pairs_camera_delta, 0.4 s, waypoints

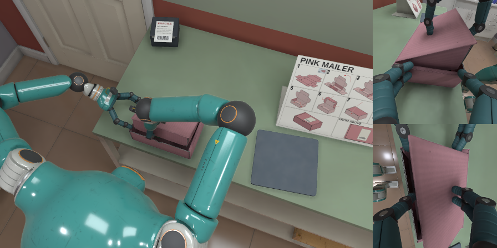R -108 -3 1251, 3 17 99, 34 -93 15, 70, tips 0 -46 146, 12 41 147, -12 42 146. L -197 -37 1303, 82 49 30, -30 82 -49, 90, tips 0 55 145, 12 -50 146, -12 -54 146. Base. Camera 1232, -2 -44 -90

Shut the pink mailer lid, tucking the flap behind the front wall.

R: position x=+0 y=+4 z=+4 rotation rx=-1.4 ry=-0.1 rz=+0.3 grip=-15 thumb thumb_x=+0 thumb_y=+7 thumb_z=+0 index index_x=+0 index_y=-5 index_z=+0 middle middle_x=+0 middle_y=-5 middle_z=+1 | L: position x=-3 y=+8 z=+13 rotation rx=-0.4 ry=-1.0 rz=+1.7 grip=-3 thumb thumb_x=+0 thumb_y=-3 thumb_z=+1 index index_x=+0 index_y=+0 index_z=+1 middle middle_x=+0 middle_y=+1 middle_z=+0 | base forward=-1 left=+0 turn_left=+0.0
